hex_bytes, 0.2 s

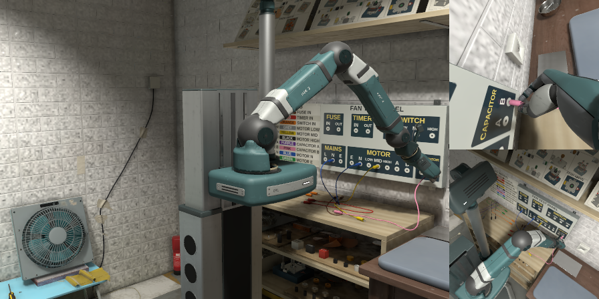R 734 294 1428, 43 45 78, 52 58 -62, 0, tips 7 38 123, 16 57 125, 7 44 68. Base. Camera 457, 0 14 99, 100 1 0

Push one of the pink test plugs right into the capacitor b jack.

80A7FD809800800800FFE80180F7FA8067F47FE800800800800800800
